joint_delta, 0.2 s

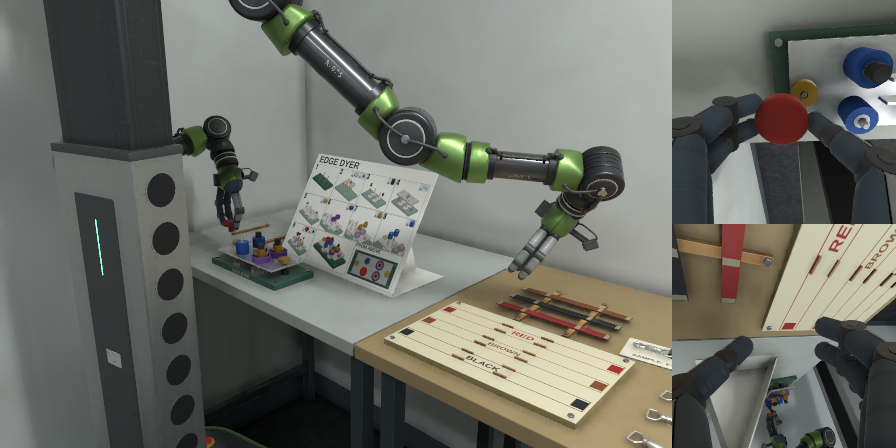R joints 69 40 46 35 -106 117, 301 -668 115, -29 48 -83, -95 -22 21, 51, tips 0 -35 145, 12 33 146, -12 33 147. L joints -23 -26 130 39 -100 101, 253 77 107, 1 3 -100, -35 -94 -3, 35, tips 0 26 145, 12 -26 147, -12 -27 146. Torso joints 697. Base. Camera -750 -937 500, 80 54 -28, 56 -83 -1

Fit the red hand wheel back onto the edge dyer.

R500500499500500500501t500500500i500500500m500499500 L345525518499511580485t500488496i500511497m500511497 B500500500
